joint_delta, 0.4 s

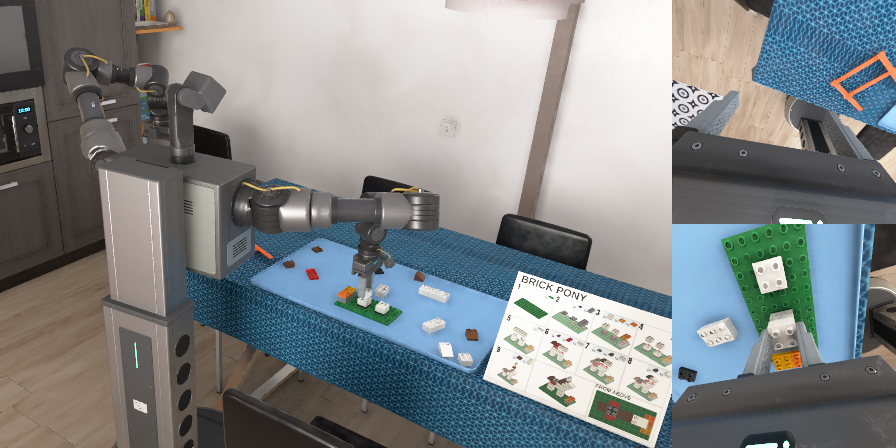R joints 106 71 -123 128 -73 -7 64, 354 -438 63, 0 0 -100, -99 16 0, 30. L joints -31 135 40 115 -72 33 147, 444 388 311, 0 0 -100, 0 -100 0, 110. Torso joints 673. Base. Camera -1214 -964 1025, 84 34 -41, 40 -91 7

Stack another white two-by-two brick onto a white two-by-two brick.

R490498498494509493495489 B500500500
